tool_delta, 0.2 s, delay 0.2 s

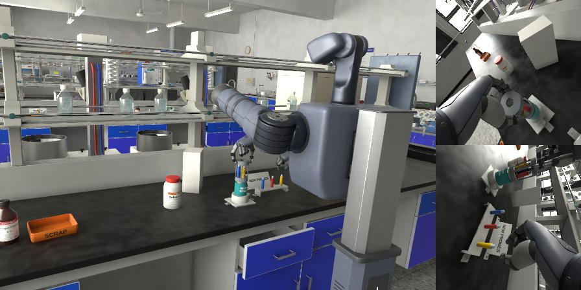R 353 443 1597, -13 82 56, -97 0 -23, 13, tips 15 27 124, 15 66 125, 6 44 75, -10 40 66, -21 39 60. L 131 371 1423, 0 100 0, 98 0 20, 51, tips 14 -13 124, 23 -80 125, 6 -79 126, -10 -43 56, -22 -41 51. Base. Camera 1372, 1 21 98, 100 -5 0

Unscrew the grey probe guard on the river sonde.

R500500501500500500499i499500500m500500500r500500499l500500500 L502502498500500500503t500503500i500498500m500498500r500501501l500500500 B500500500
